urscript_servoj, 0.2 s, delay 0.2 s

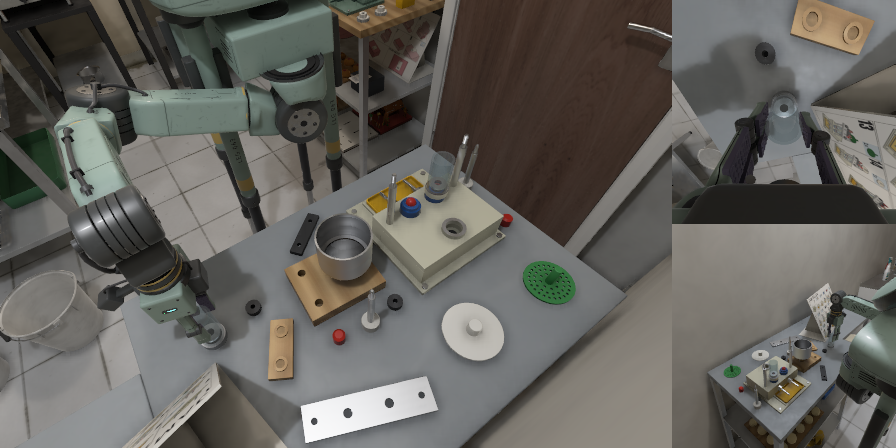R joints 103 104 -76 105 108 -99 -72, 538 -343 74, 0 0 -100, 98 -20 0, 39. Torso joints 596. Base. Camera 868 -249 609, -56 27 -78, 50 86 -6
servoj([1.7935, 1.8221, -1.3284, 1.8410, 1.8780, -1.7295, -1.2632])
rq_move(172)
set_torso([0.596])
set_base([0.000, 0.000, 0.0000])

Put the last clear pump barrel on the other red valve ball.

servoj([1.7905, 1.8362, -1.3014, 1.8261, 1.8987, -1.7504, -1.2640])
rq_move(255)
